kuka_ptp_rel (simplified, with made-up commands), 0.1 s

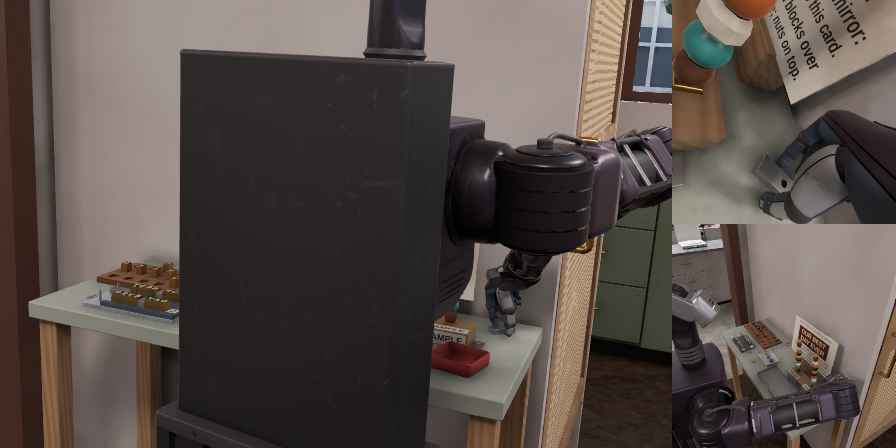R joints 95 14 -129 81 -114 22 -141, 575 28 13, 11 -9 -99, 64 77 0, 16, tips 13 19 105, 13 59 106, 5 36 62, -8 34 55, -18 33 50. Torso joints 641. Base. Camera -687 -382 462, 84 50 -21, 52 -85 5

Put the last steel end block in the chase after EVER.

GRIP(14.4)
SET_thumb({thumb_x -0.1, thumb_y 2.3, thumb_z -0.1})
SET_index({index_x -0.1, index_y -3.3, index_z -0.1})
